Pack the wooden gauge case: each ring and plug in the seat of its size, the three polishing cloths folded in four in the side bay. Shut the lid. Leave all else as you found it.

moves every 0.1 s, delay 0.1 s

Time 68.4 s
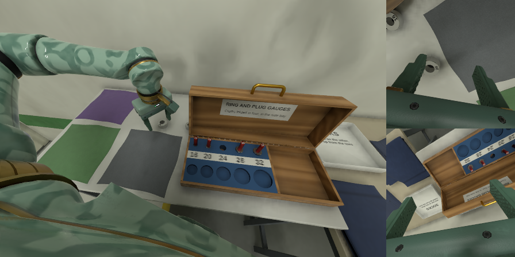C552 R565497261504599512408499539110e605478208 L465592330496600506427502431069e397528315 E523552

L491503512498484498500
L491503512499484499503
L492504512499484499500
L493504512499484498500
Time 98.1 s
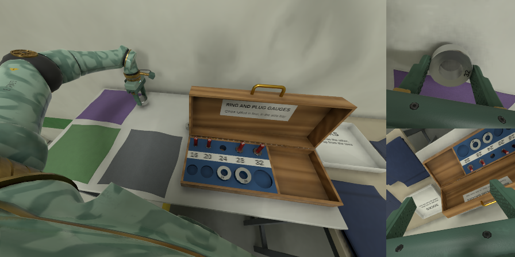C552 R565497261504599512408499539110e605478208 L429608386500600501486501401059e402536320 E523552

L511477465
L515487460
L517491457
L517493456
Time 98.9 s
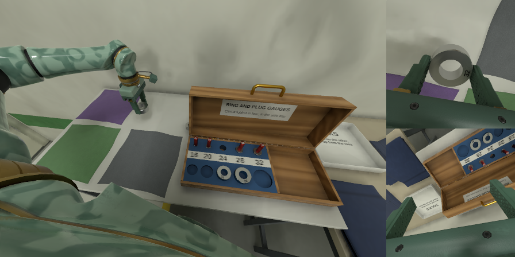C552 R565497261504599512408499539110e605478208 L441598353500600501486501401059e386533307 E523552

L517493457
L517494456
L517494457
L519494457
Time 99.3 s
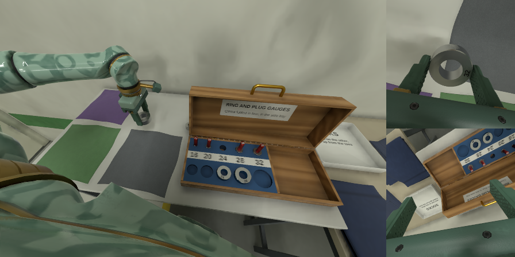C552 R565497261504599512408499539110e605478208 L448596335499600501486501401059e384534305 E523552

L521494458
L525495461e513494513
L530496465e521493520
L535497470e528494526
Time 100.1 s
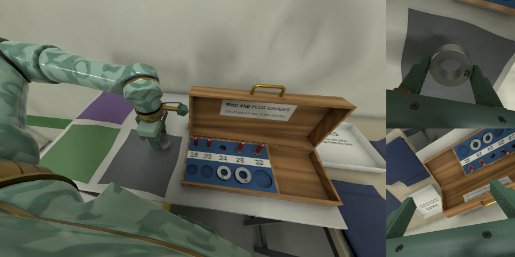C552 R565497261504599512408499539110e605478208 L474594309499600500486500401059e407530322 E523552

L546500486
L545500486
L545499486
L544499486
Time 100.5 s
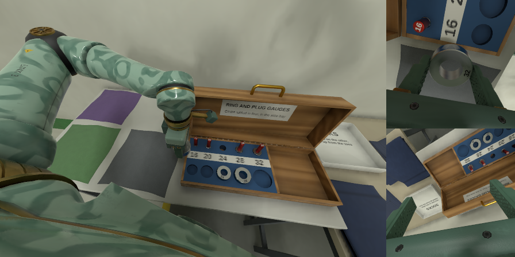C552 R565498261504599512408499539110e605478208 L493595303499600500486500401059e429531329 E523552

L545500486
L545500486
L545499486
L545499485
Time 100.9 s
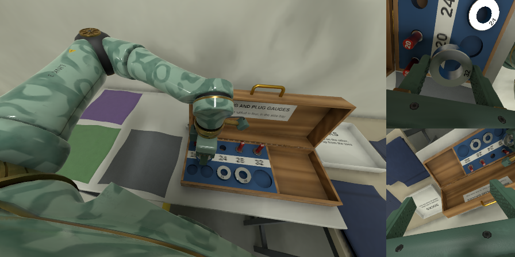C552 R565498261504599512408499539110e605478208 L512595298499600500486499401059e451532330 E523552

L544499485501500499500
L545499486
L545499486
L545499486
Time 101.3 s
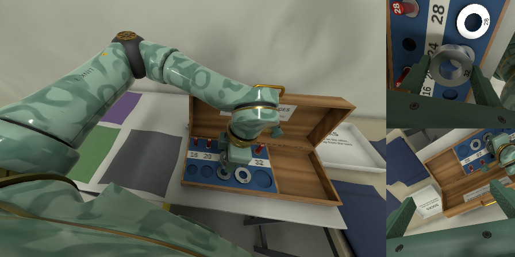C552 R565498261504599512408499539110e605479208 L530595292499600500487500401059e470533325 E523552

L544500486
L543502486
L540506487
L530512489
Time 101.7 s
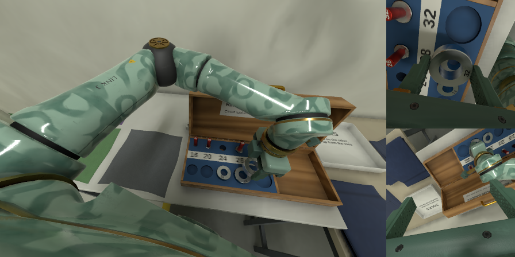C552 R565498261504599512408499539110e605479208 L548596287499600500487500401059e486534317 E523552

L519518492
L510518496
L505514497
L502507498
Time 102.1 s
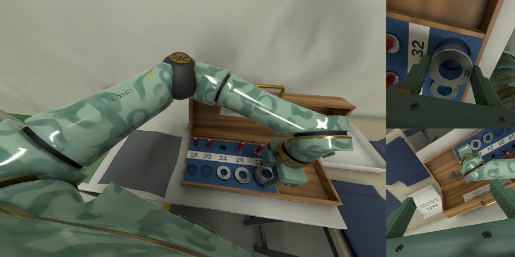C552 R565498261504599512408499539110e605479208 L556604284499600500487500401059e491539313 E523552

hold
hold
hold
L500499499
L500500499
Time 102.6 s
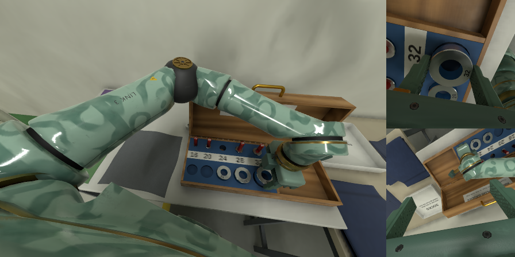C552 R565498261504599512408499539110e605479208 L556605284500600500487500401059e491539313 E523552

L500501499
L500501500
L500502500
L500503500
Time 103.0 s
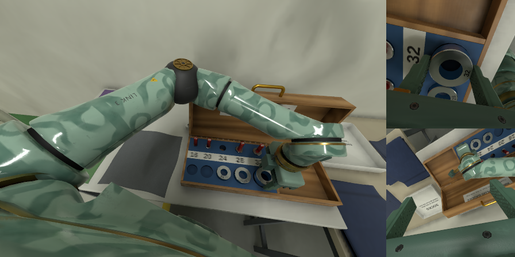C552 R565498261504599512408499539110e605479208 L556606284500600500487500401059e491540313 E523552

L500503500
L499503499
L500498500
L500497500
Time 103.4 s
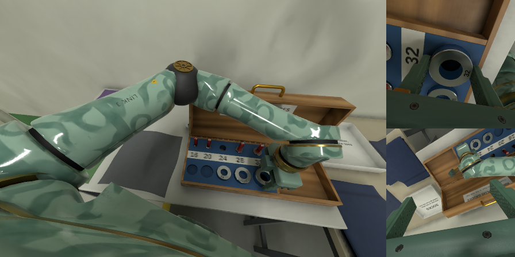C552 R565498261504599512408499539110e605479208 L556608284500600500487500401059e491541313 E523552

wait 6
L499498499
hold
L499499500
L500501500
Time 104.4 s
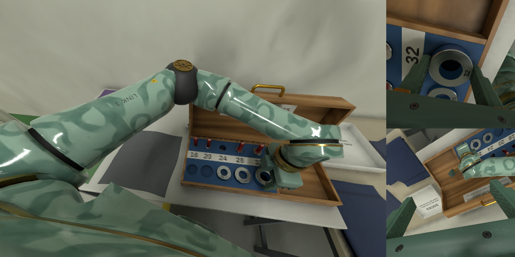C552 R565498261504599512408499539110e605479208 L556607284500600500487500401059e491540313 E523552

L500502500
L500503499
L499503499
L499503499
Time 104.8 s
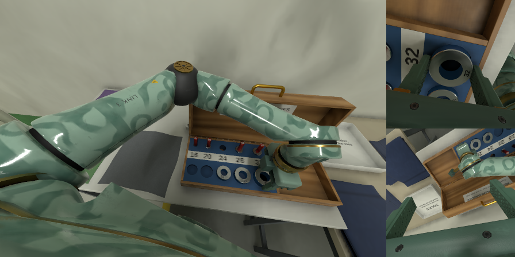C552 R565498261504599512408499539110e605479208 L556609284500600500487500401059e491541313 E523552

L499503500
L500502500
L500499500
hold
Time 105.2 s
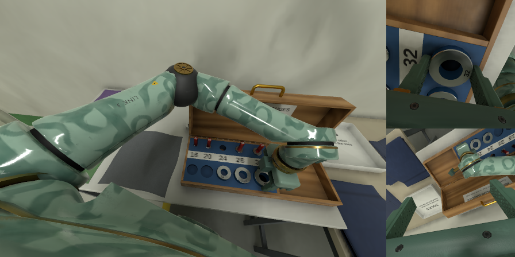C552 R565498261504599512408499539110e605479209 L556609284500600500486500401059e491542313 E523552

hold
hold
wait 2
L499500500500500500512
hold
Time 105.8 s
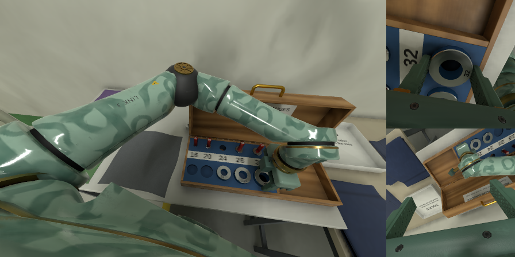C552 R565498261504599512408499539110e605479208 L556609284500600500487500401059e491542313 E523552

hold
hold
hold
hold
L499491500
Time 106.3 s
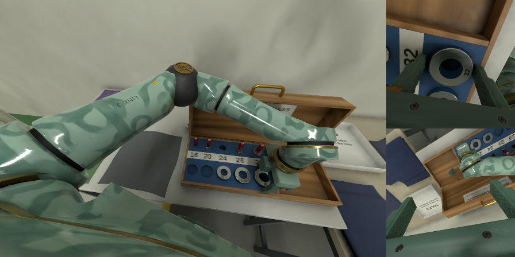C552 R565498261504599512408499539110e605479208 L556609284500600500487500401071e491542313 E523552

L498482500500500500503
L497471500
L493465501
L482470506500501499500
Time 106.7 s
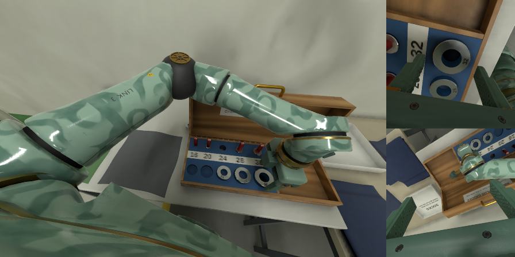C552 R565498261504599512408499539110e605479208 L554598284500600500486500401074e489535315 E523552

L471480511500501498500
L463490514499501497500
L460496515499502497497
L458500515499502497500
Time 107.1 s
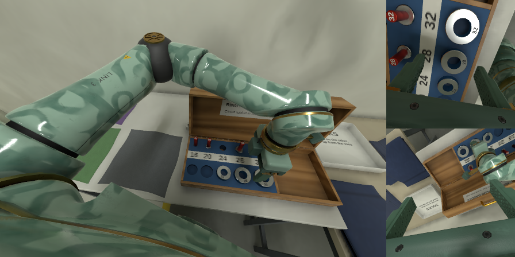C552 R565498261504599512408499539110e605479208 L540593290505600499484500401071e474531323 E523552

L458500515499501497500
L458500515499501498500
L459500515499501498497e450505511
L458501515499502498500
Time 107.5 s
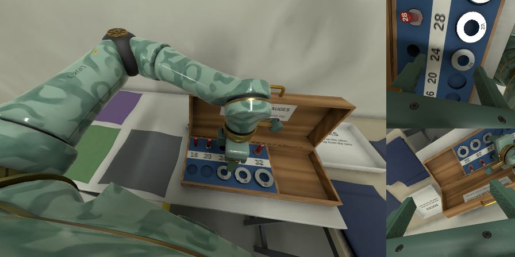C552 R565498261504599512408499539110e605479208 L523593296510599498483500402068e453532330 E523552

L458501514499502497500
L459500514499501497500
L460500515499501498497
L459500515499501498500
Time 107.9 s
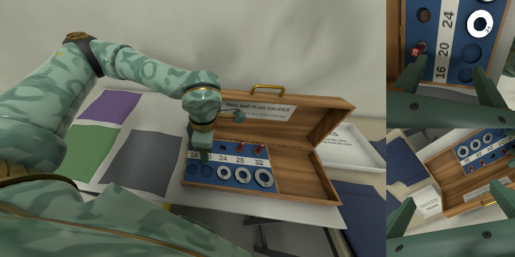C552 R565498261504599512408499539110e605479208 L505593303515599497480500402065e430534330 E523552

L459500515499502497500
L458500515499502497500
L459500515499501497497
L460500515499501497500
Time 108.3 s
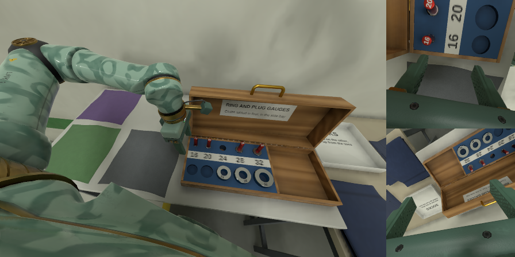C552 R565498261504599512408499539110e605479208 L488593309520598496478500402062e406535322 E523552

L461500516499501497500
L464502520499501495500
L468505524499500492497
L476508529498499489500
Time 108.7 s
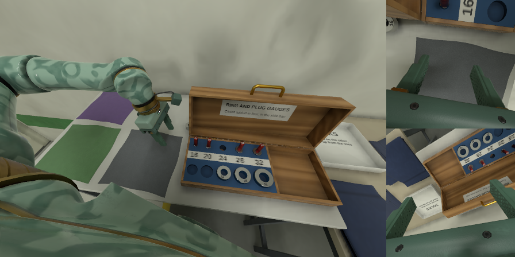C552 R565498261504599512408499539110e605479209 L472594318528596494477500403059e386537307 E523552

L486510533497498486500
L496512534497497485500
L503513534497496485500
L508513533497496484500
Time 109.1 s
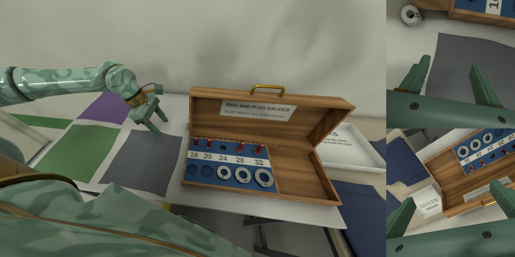C552 R565498261504599512408499539110e605479208 L469599332548587491480500402059e381540301 E523552

L512514532497496484497
L517518529498496486500
L522520525499497490500
L524520517499498494500e520510519
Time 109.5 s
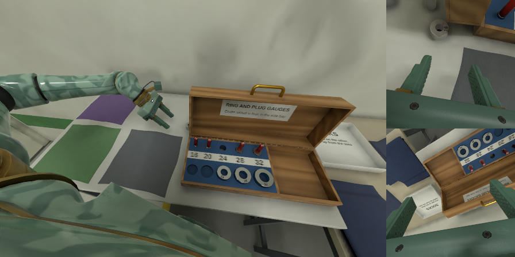C552 R565498261504599512408499539110e605479208 L475606345565576491485500401056e386545306 E523552

L523517509
L518512504
L513509502
L507505501
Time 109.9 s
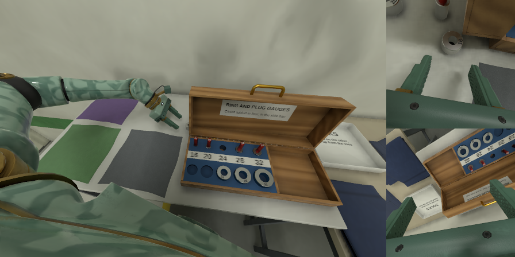C552 R565498261504599512408499539110e605479208 L483612348566574490486500401056e392547312 E523552

hold
hold
hold
hold
L502500499
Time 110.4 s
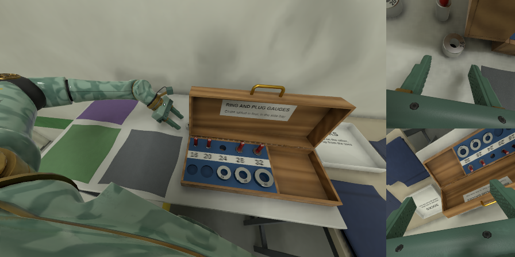C552 R565498261504599512408499539110e605479208 L484612348566574491486500401056e393548312 E523552

L505501499500500500497
L506502499
L505503499
L504503498
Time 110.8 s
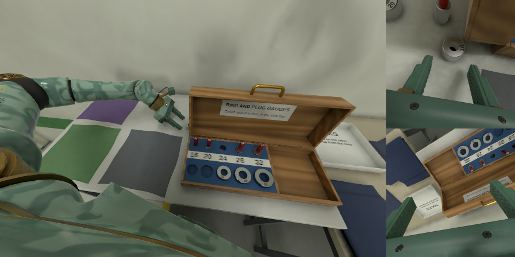C552 R565498261504599512408499539110e605479208 L486613348566574491486500401053e394548313 E523552

L505502498
L505501498
L505502499
L505502499
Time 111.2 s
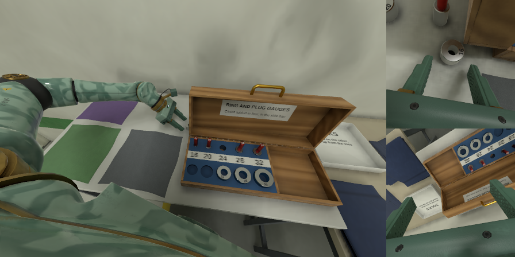C552 R565498261504599512408499539110e605479208 L488614347566574490486500401053e395549314 E523552

L505502499501500500500
L505501499501500500497
L506501498
L506501499
